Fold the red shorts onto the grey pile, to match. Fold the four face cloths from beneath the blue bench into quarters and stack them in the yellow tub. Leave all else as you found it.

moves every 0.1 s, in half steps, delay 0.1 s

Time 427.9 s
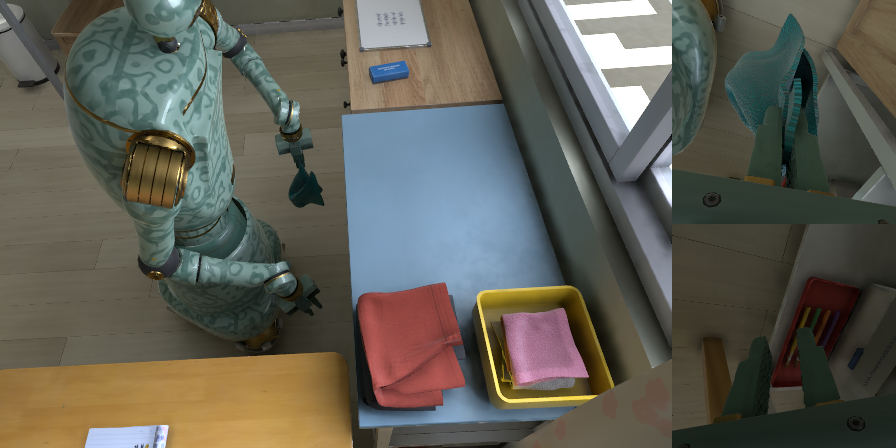C557 R472812383539592497579468553021e386729382 L456787501507599493598494517006e411711560

hold
hold
R504488506494486500509 L514476491500502492500
R510476510486472499500 L529452481501504484500
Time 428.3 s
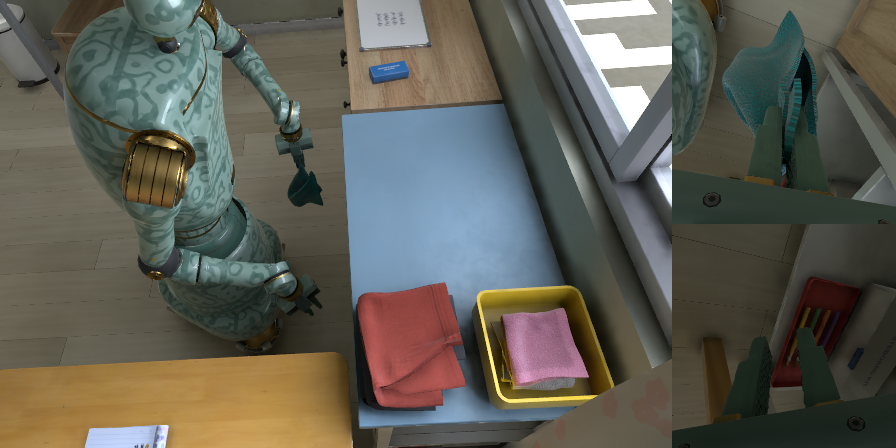C557 R472812383539592497579468553021e386729382 L456787501507599493598494517006e411711560

R512470512482464501500 L535440475501504482500
R511472514484464501500 L535442475501504482500
R513472515484464501500 L537444475501504480500
R514472513484464499500 L537442475501504480500
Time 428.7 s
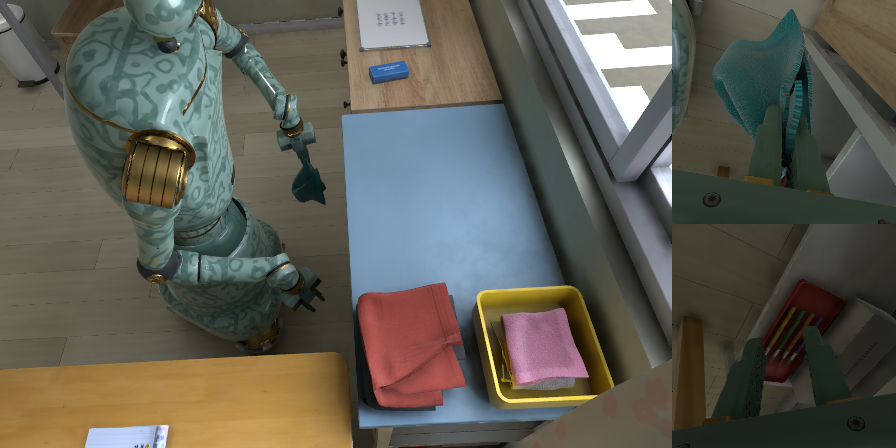C557 R474807386539592496565475572030e386729379 L463777497518598493597483514006e412711559

R511472514484464499500 L535442475501504480500
R511472514484466501500 L535442475501504480500
R513470515482466501500 L535442475501504480500
R511470514484464501500e513502476 L535442475501504482500
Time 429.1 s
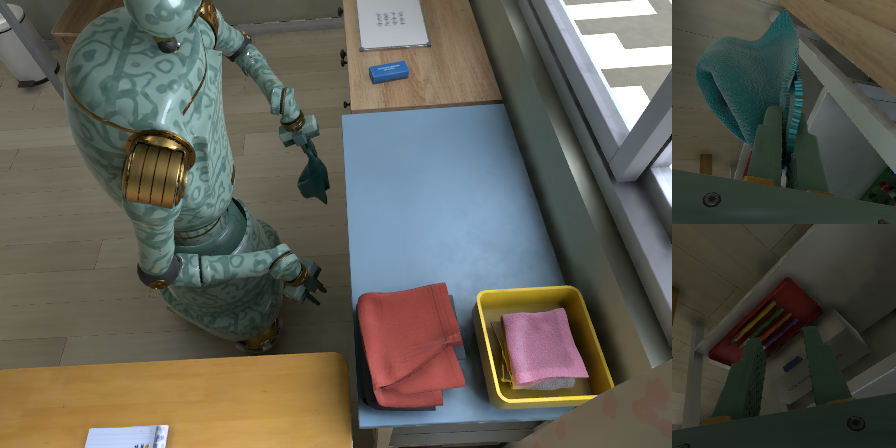C557 R476801389540591495544485588030e387729376 L470765492532595492594469511006e415713557

R509472514486464501500e513500470 L527444477
R509472514488466500500 L521446477
R509472514490466500500 L515448477500502502500
R509472514490466500500 L513450476
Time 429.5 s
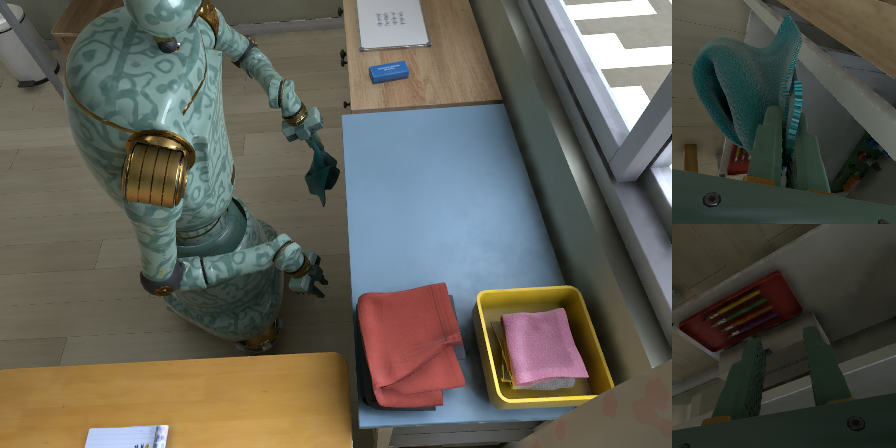C557 R479795392541591495521496598030e390729371 L476753487539592492592462510006e420715553

R509472514490466500500 L515450477500500502500
R507472516490466502500 L515450477500500502500
R507472514490466502500 L515450477500500504500
R507472514490466500500 L515450479500500504500
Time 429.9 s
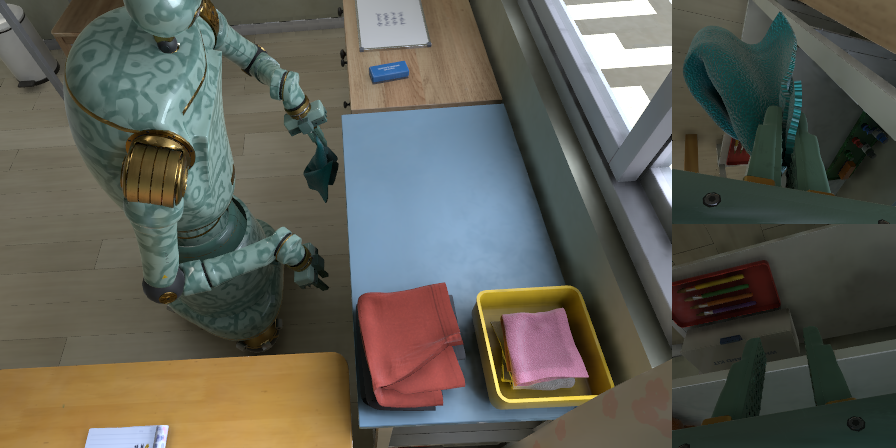C557 R481789396542591498496504600030e393729366 L479743482537593492593464510006e428718546

R509472514490466500500 L515448479
R509472516490464500500e527498473 L515448477500500502500
R507472516490464502500e529498473 L515450477500502504500e584454495
R507470514490466502500 L515450479500502504500e590436507
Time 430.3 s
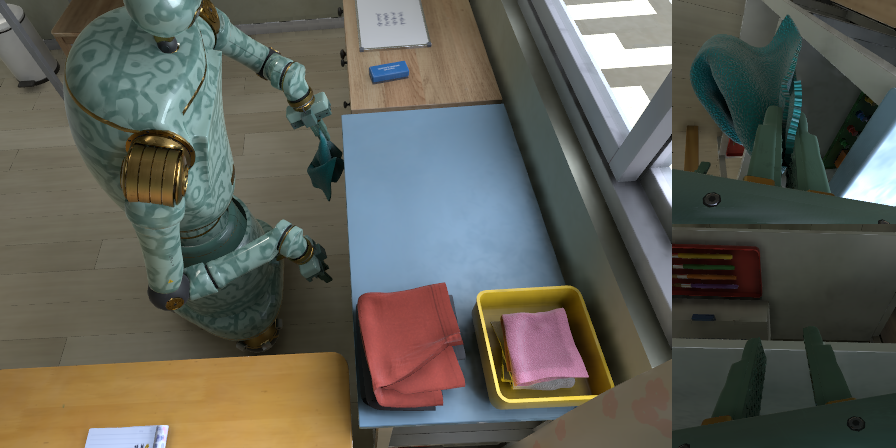C557 R482784399542591502471511595030e397729361 L483733478535593492593466510006e441716541

R507466514490466500500 L511452484500500504500e582428511
R505460514488464498500 L506454488500500504500e568428511
R503456514488464498500 L506456490500500504500e558430510
R503456514488464498500 L506456490498500504500
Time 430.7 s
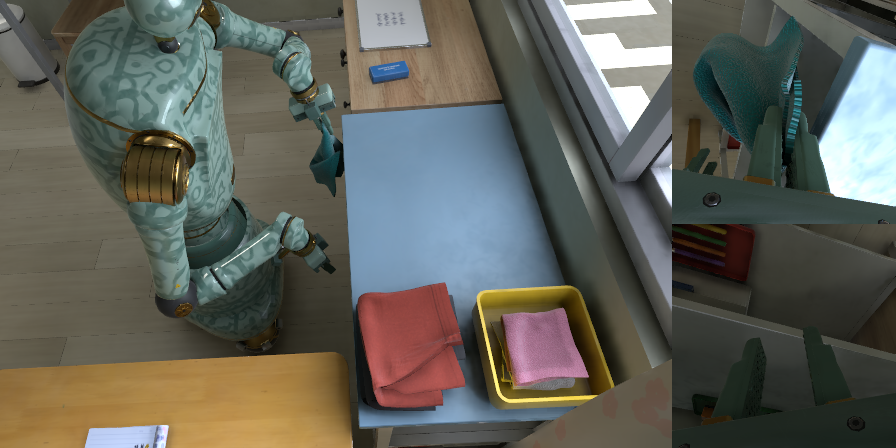C557 R484777402541591505448519584030e402728357 L485723474533594492594468510006e458702542

R503458514488464498500 L506456490498500504500
R503456514488464498500 L506456490500502504500
R503456514486466497500 L508456490500502504500
R505456514486466497500 L508456488500500504500
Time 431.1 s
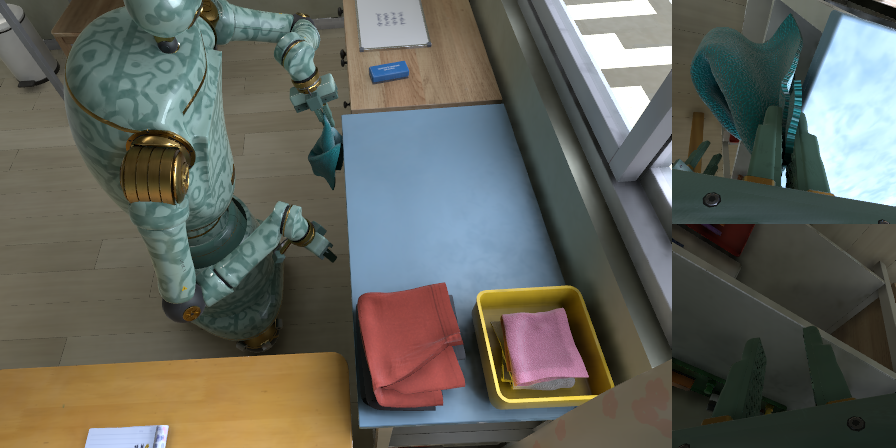C557 R484768405541591507429527565030e407728354 L487714472530595491595470510006e467691543

R503456514488464498500 L506456490500500504500
R503456514488464500500 L508458490500500504500
R503450514492466500500 L516464491500500500500e517474487
R503442514498466500500 L524472489
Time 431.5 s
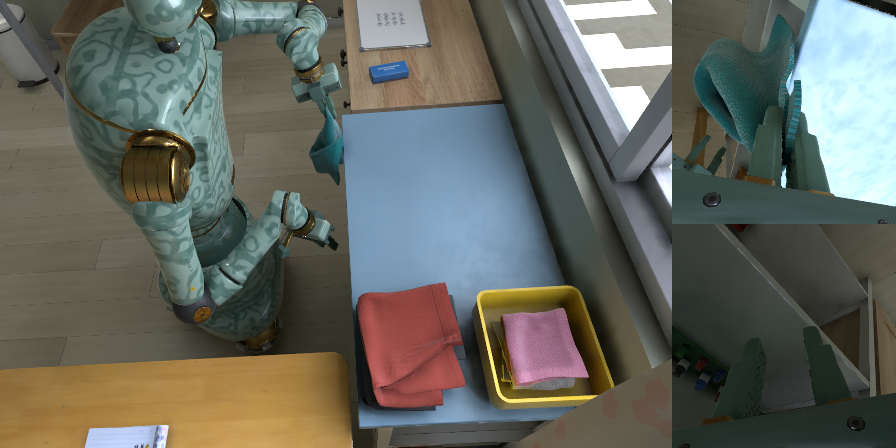C557 R485759408541591509416534543030e414728353 L489705470528596491596473510006e473680541

R504440510502466502500 L528478489500502496500
R504440510500468502500 L530478489500502494500e512482490
R506440512500468502500 L530478491500500492500e512474494
R503438514500468502500 L530478491500500494500
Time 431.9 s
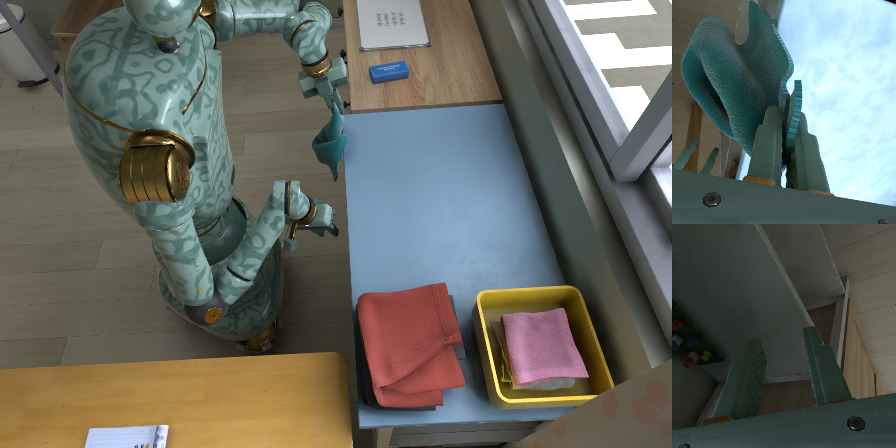C557 R485747411537591517408534521030e421726352 L495700468530595491595471510006e475677538

R504438512502468502500 L530478491500500494500
R504440510502470502500 L532480489500500494500
R504446510500480502500 L540488490500500492500
R504452510 L550500490
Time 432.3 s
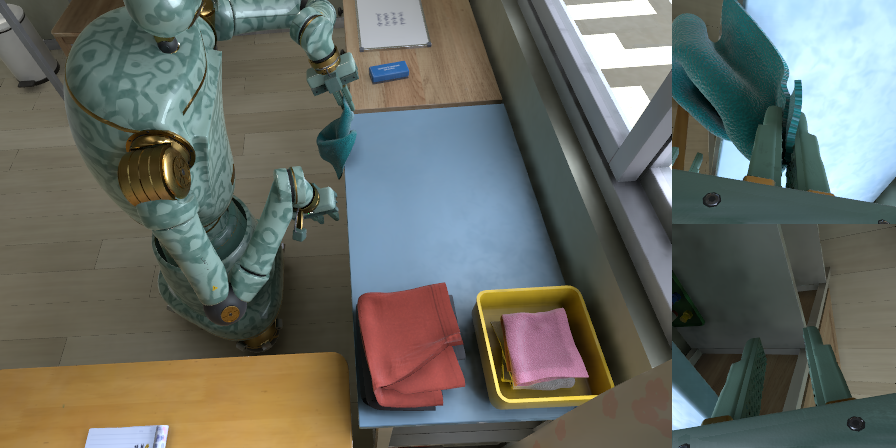C557 R486734413532591525406533499030e433724351 L502696466534594492594467510006e478673536

R504456510500498502500 L556506492500500494500
R506456510e567456479 L556506492500500492500e499536472
R506456508500500502500e569446475 L556506492500500492500
R504456508 L556506492500500492500
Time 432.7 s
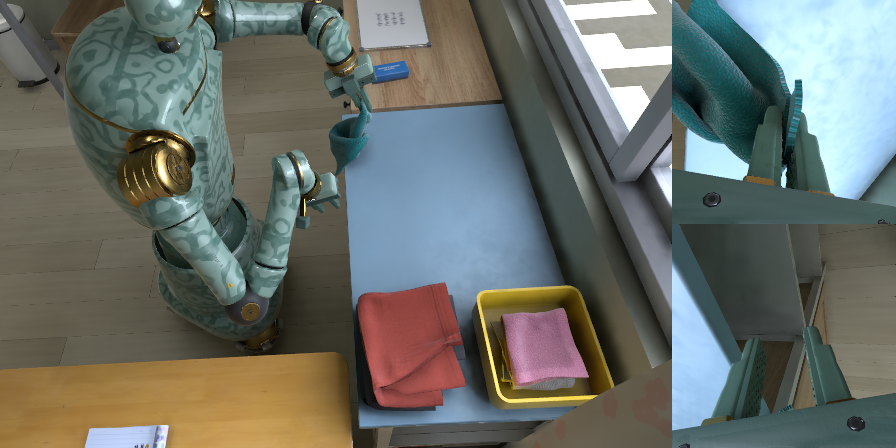C557 R487725415530592526405532495030e446717348 L513696464537592492593463510006e478678531

R504456510 L556506490500500492500
R504456510502500502500 L556504490500500492500
R504454510502500504500 L556506492500500492500
R504458508 L554506492500500492500e497528464
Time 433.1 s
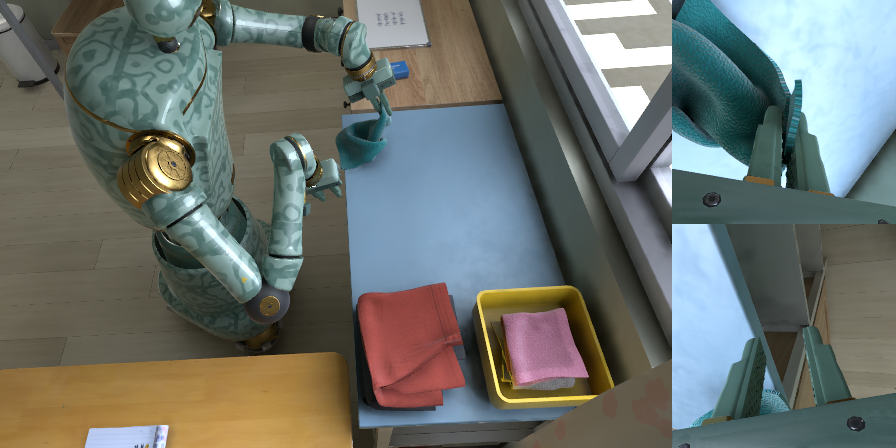C557 R488716417529592526405531495030e458706345 L525698462541591493591460510006e479683524

R502474506 L534502495
R500490502500500500500
L500498500
hold
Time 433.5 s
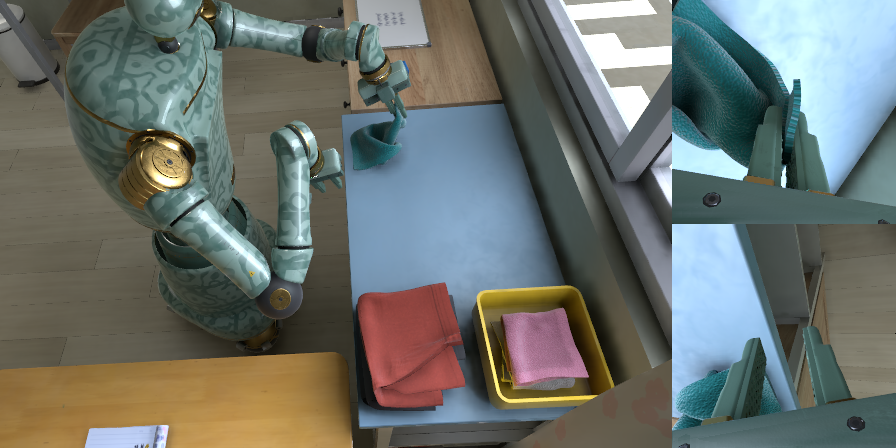C557 R488710418527593526405530495030e465700345 L532699461543590493590457509006e478686519

hold
hold
R498500502 L498498500500500498500
R498502502 L496498500
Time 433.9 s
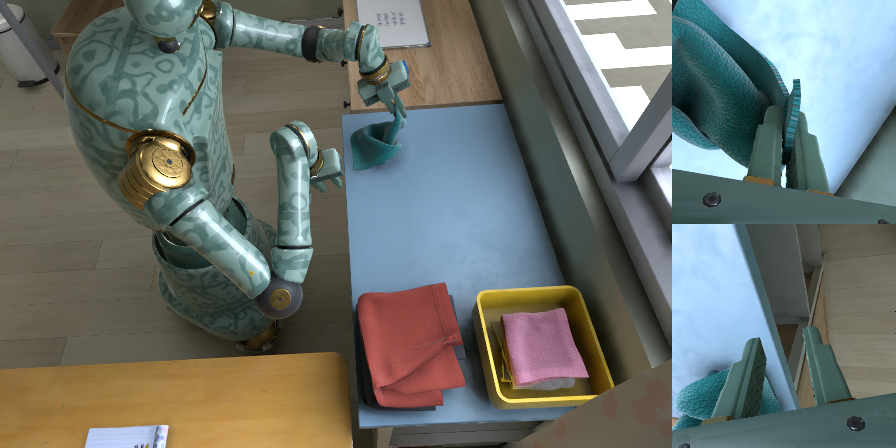C557 R488710418527593526405530495030e465700345 L532699461544590493590457509006e478687519

hold
hold
hold
R507504520492504490536e525484519
R518510541483508479500e553464538
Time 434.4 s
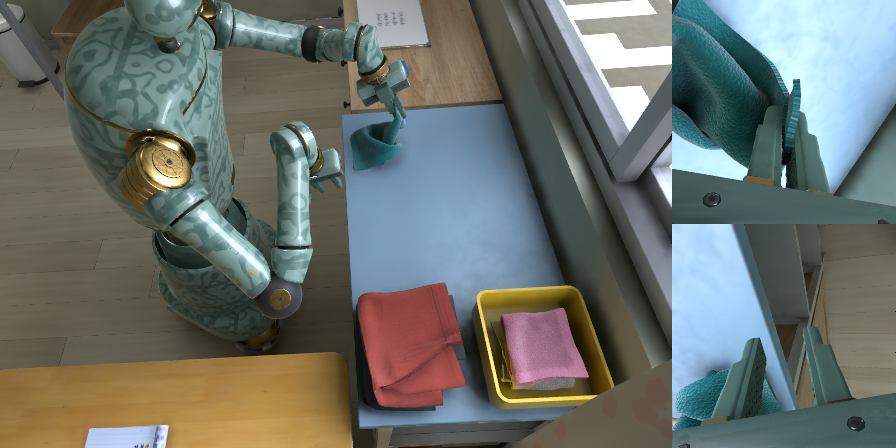C557 R488711419527593526405530495030e464700345 L532699461544589493590457509006e478687519

R524512551479510475500e568448551
R524512551479510475500e568440557
R524510549481510475500e566434565
R524510547483508475500e555432568
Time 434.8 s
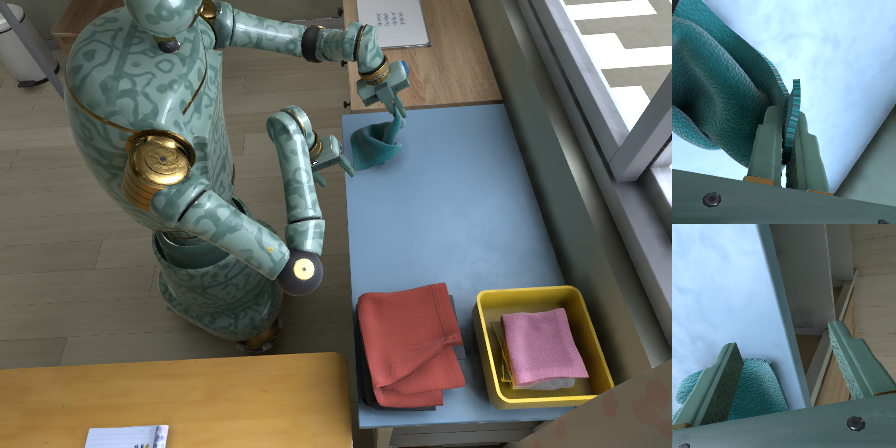C557 R492713428542590512410543497066e477691355 L532699461544589493590457509006e478687519

R519514537489506482500e534456551
R515518525497502486500e511492530
R513520521500500490500e497520518
R513522519500498490500
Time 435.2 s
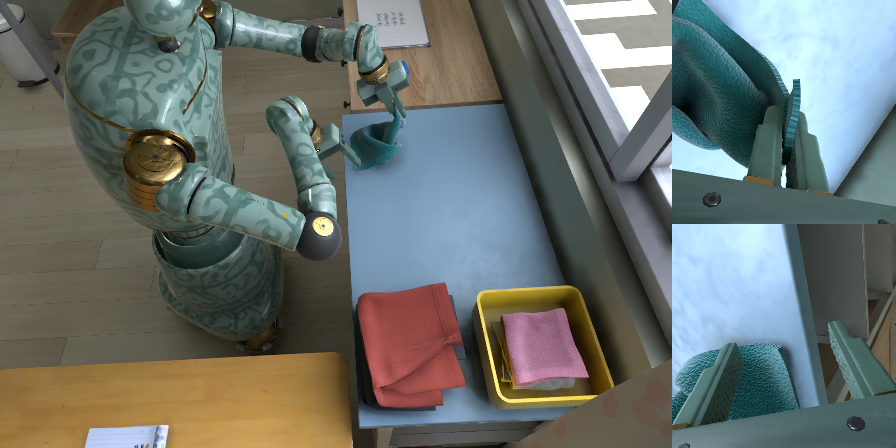C557 R497717436555584502417555497066e484682366 L532699461544589493590457509006e478687519

R513520521500498490500 L500498500
R511520520500500490500
R513520521500500490500
R513518519500500490500
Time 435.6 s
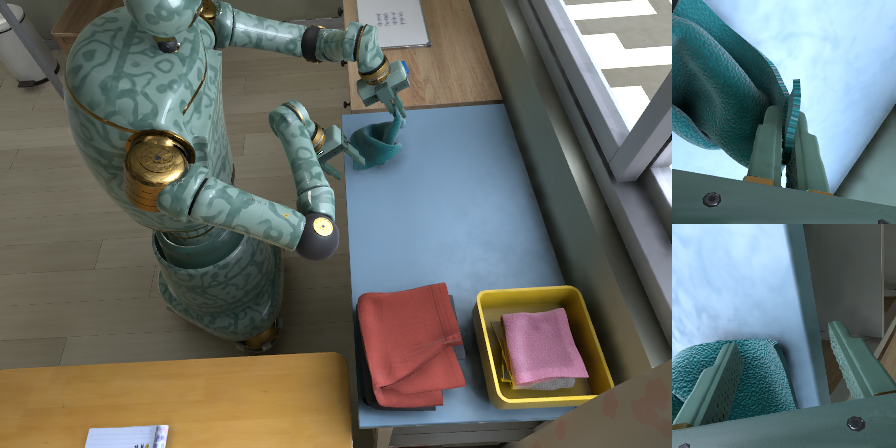C557 R500721440560580502420561496066e483687369 L532699461544589493590457509006e478687519

R508512510
R502504504502498496500
hold
R498498500500500500500
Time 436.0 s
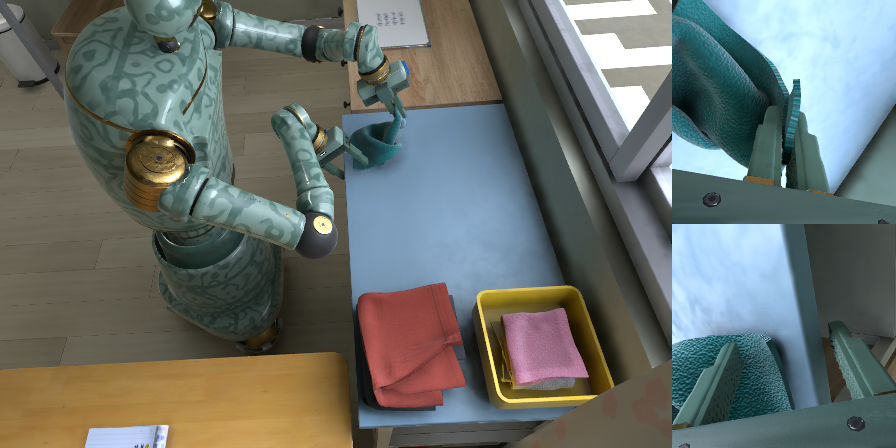C557 R502724443564577503423564497066e482690371 L532699461544589493590457509006e478687519

hold
hold
R498506500
R498512500
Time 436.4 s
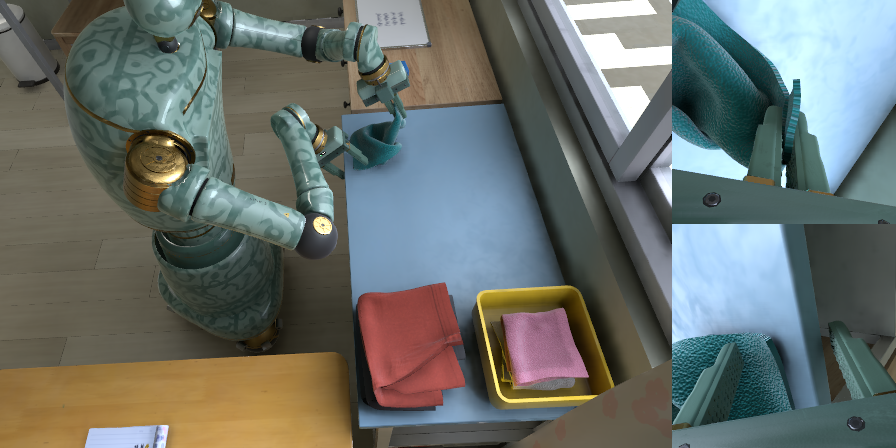C557 R502724443564577503423564497066e482690371 L532699461544589493590457509006e478687519

R500516498
R500514498
R498508500
hold
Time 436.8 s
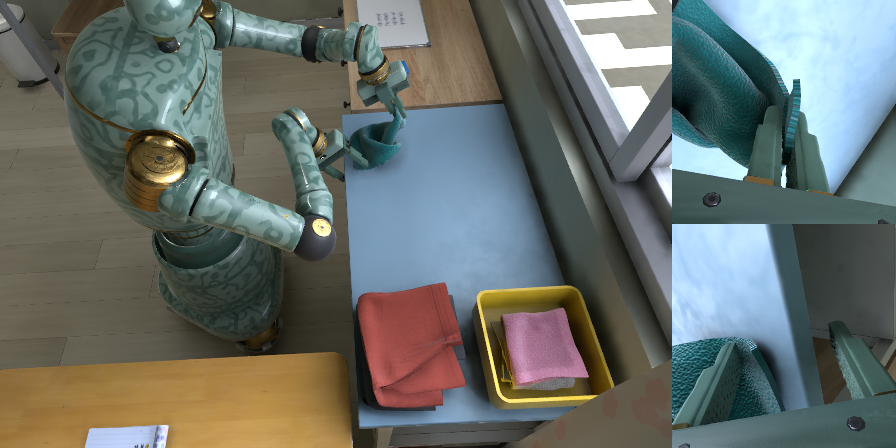C557 R502726443564576503424565497066e481692371 L532699461544589493590457509006e478687519

hold
hold
R490504500 L494500500
R482504499 L490500500
R478504499 L486500499
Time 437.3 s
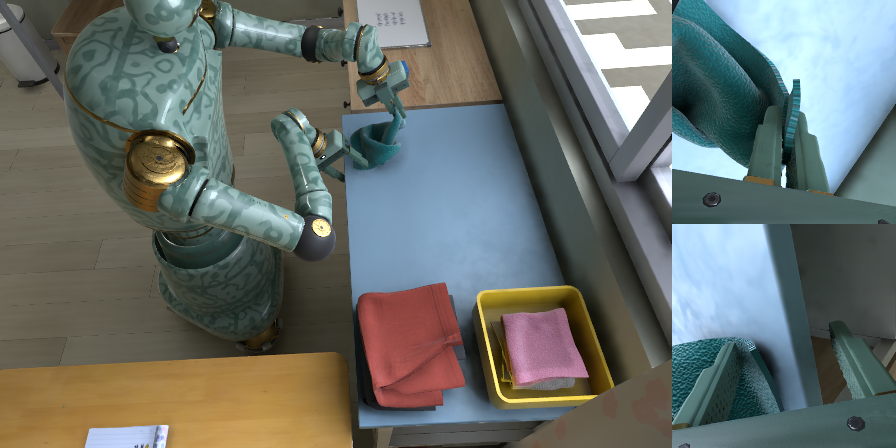C557 R502727443565576503424565497067e481692371 L532699461544589493590457509006e478687519

R478504499 L486500499
R478504499 L488500500
R476504499 L488500500
R476504499 L488500500
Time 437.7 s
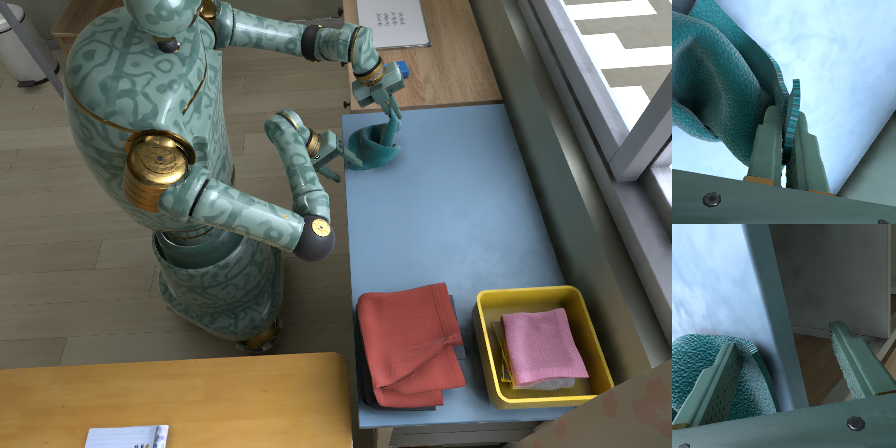C557 R498727442565576503424565497067e481693372 L529699461544589493590456509006e478687521

R478504499 L488502500
R478506499 L486502497
R478506499 L486502497
R476504499 L488500500
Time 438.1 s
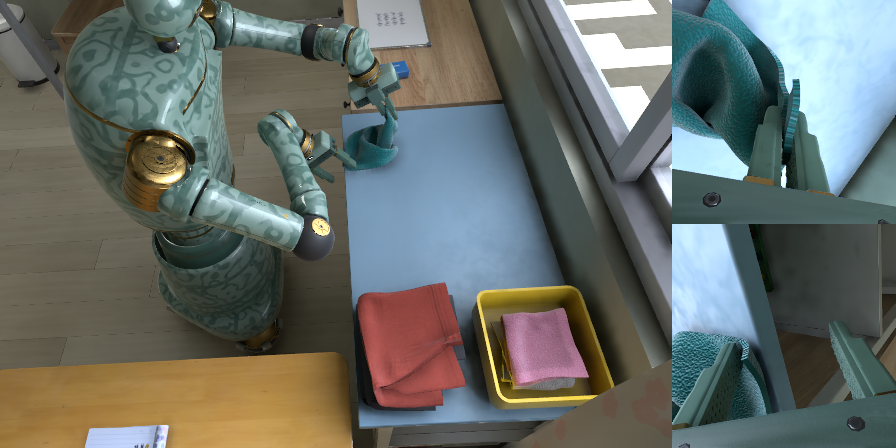C557 R494727442565576503424565497067e480694372 L526700461544589493590456509006e478687522

R478504499e506494506 L490500500
R484504499e506492504 L492500500
Re504496502
hold
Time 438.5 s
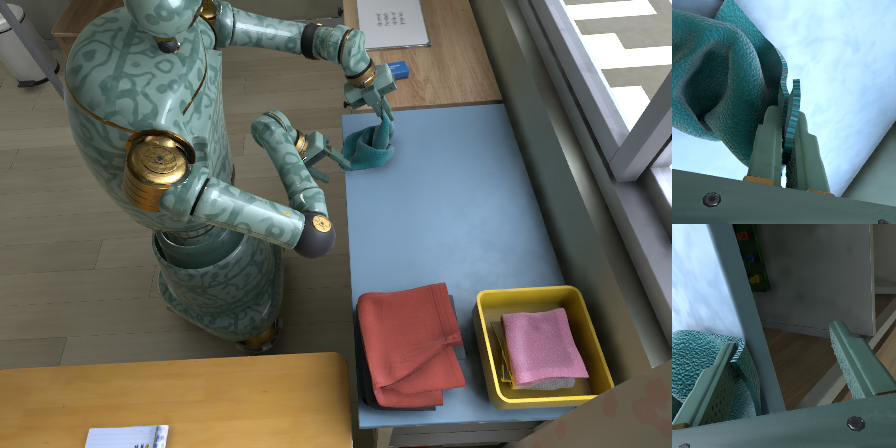C557 R491727442565576503424565497067e481693374 L524700461544589493589456509006e478687523

hold
hold
hold
R504492500500500494500e510480502
R514480501501500486500e520460507
